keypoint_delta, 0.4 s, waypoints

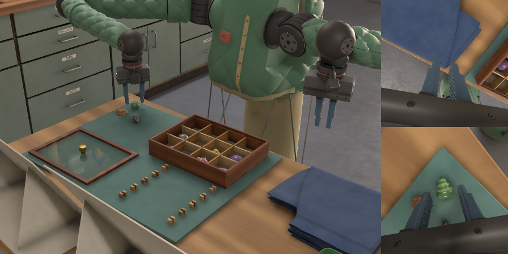R -197 778 1640, 0 100 1, 96 0 27, 43. L 327 593 1124, 0 100 0, -92 0 40, 16. Base. Camera 822, 0 48 88, 100 0 0

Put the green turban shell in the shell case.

R501516497500501500500501500 L500498500 B500500500
